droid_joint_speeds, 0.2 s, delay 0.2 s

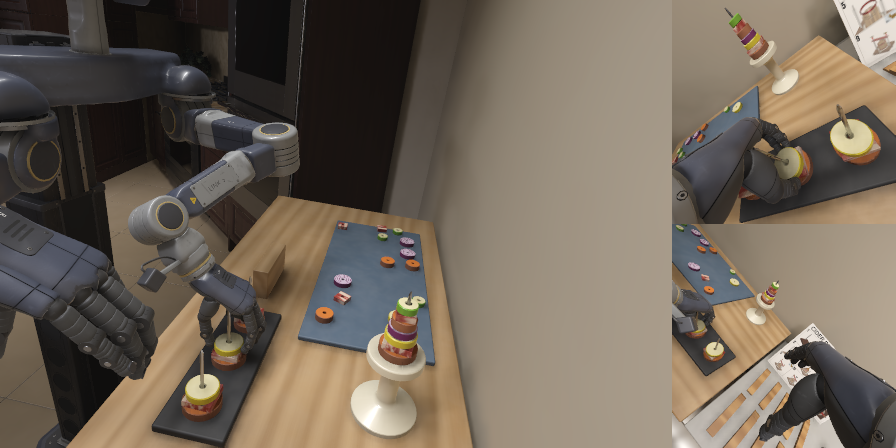R joints 76 82 -42 82 90 -102 -24, 442 -433 273, -1 1 -100, 88 48 0, 96, tips 15 -12 123, 21 106 124, 4 106 125, -13 107 122, -28 104 102. L joints -22 89 -102 74 59 -95 117, 430 -156 54, 0 0 -100, -95 -32 0, 44, tips 16 -15 124, 24 -74 125, 7 -74 126, -10 -42 58, -21 -41 53. Torso joints 584. Base. Camera 717 -625 542, -24 88 -42, 94 32 12

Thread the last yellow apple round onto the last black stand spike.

[0.00, 0.00, 0.00, 0.00, 0.00, 0.00, 0.00, 0.00, 0.000, 0.000, 0.000, 0.000, 0.000, 0.000, 0.000, 0.000, 0.000, 0.000, 0.000, 0.000, 0.000, 0.000, 0.000, 0.03, 0.19, 0.19, 0.05, 0.11, -0.20, -0.13, 0.40, -0.005, 0.004, 0.000, 0.000, -0.020, 0.000, 0.000, -0.020, 0.000, 0.000, 0.000, 0.012, 0.000, 0.005, 0.012, 0.000, 0.000, 0.000, 0.00]
